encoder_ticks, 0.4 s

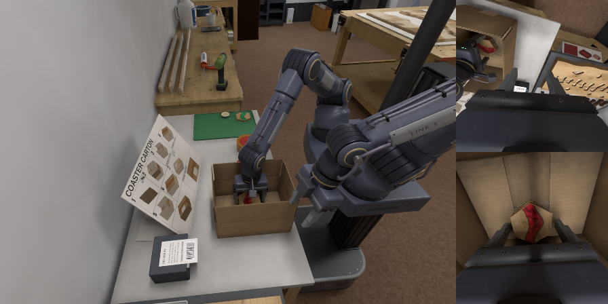R joints -44 69 -13 80 -5 44 132, 453 108 868, 0 0 -100, 100 0 0, 95. L joints 24 -6 15 125 -26 44 14, 356 305 1074, 26 4 -97, -16 99 0, 60. Torso joints 579. Base. Camera 557 619 1591, -4 -74 -68, -100 8 -3
1552,2838,1897,2955,1995,2546,3544,95,2317,1984,2214,3472,1756,2549,2206,60,579,0,0,2048

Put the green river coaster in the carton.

1544,2810,1895,2958,1996,2572,3543,95,2317,1983,2214,3472,1756,2549,2206,60,580,0,0,2048
